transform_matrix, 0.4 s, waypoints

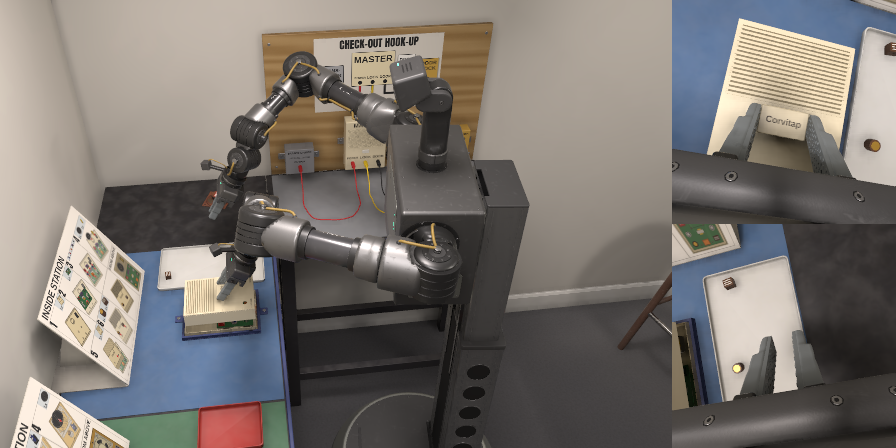R 621 -315 155, 50 7 -86, 12 -99 0, 19. L 570 -50 101, 52 7 -85, 13 -99 0, 47. Base. Camera 276 1252 1382, -1 -78 -63, -100 1 0
right matrix: 0.856 0.124 0.501 0.621 0.105 -0.992 0.066 -0.315 0.506 -0.003 -0.863 0.155; gripper: 0.019
left matrix: 0.846 0.133 0.517 0.570 0.111 -0.991 0.073 -0.050 0.522 -0.004 -0.853 0.101; gripper: 0.047
base: 0.000 0.000 0.000

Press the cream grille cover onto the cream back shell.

right matrix: 0.856 0.124 0.501 0.621 0.106 -0.992 0.065 -0.314 0.505 -0.002 -0.863 0.155
left matrix: 0.845 0.131 0.518 0.570 0.111 -0.991 0.069 -0.048 0.523 -0.001 -0.852 0.086; gripper: 0.037
